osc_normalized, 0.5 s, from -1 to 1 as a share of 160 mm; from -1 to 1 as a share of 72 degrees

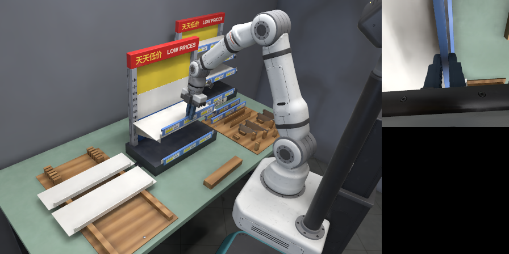R 531 -93 222, 5 14 -99, -98 21 -2, 9. Base. Camera -20 883 937, 40 -72 -57, -84 -53 8

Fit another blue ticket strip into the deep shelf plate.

[0.010, -0.002, -0.130, 0.000, 0.000, 0.000, 1.00, 0.000, 0.000, 0.000]
